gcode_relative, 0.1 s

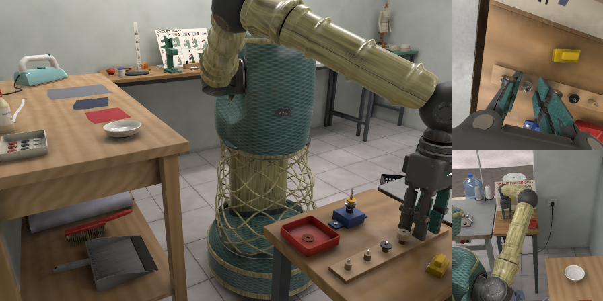R 868 70 37, 0 0 -100, 34 -94 0, 32. Base. Camera 1363 -382 420, -92 13 -38, 15 99 -1

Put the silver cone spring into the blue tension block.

G91 G1 X0.0 Y0.0 Z0.0 A0.0 B0.0 C0.0 S7.5
